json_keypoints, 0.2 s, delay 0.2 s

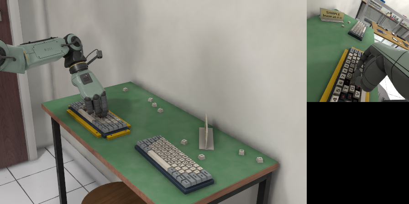R 410 241 35, 15 7 -99, 41 -91 0, 2, tips 22 41 129, 25 69 131, 8 53 79, -14 50 70. Base. Camera 506 -1043 650, 6 91 -41, 100 -7 1
{"arm": {"points": [392.1, 232.7, 152.9, 405.6, 251.3, 34.6, 414.5, 231.4, 34.5], "thumb": [22.4, 40.5, 128.8], "index": [24.6, 69.4, 130.9], "middle": [7.7, 53.5, 79.2], "ring": [-13.6, 50.3, 70.5]}, "base": [0.0, 0.0, 0.000]}

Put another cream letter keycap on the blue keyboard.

{"arm": {"points": [391.8, 232.9, 143.5, 405.6, 250.8, 25.2, 413.9, 232.4, 25.1], "thumb": [23.1, 47.0, 125.7], "index": [25.6, 63.4, 127.9], "middle": [7.7, 53.5, 76.6], "ring": [-13.6, 51.5, 67.9]}, "base": [-0.1, 0.0, 0.000]}
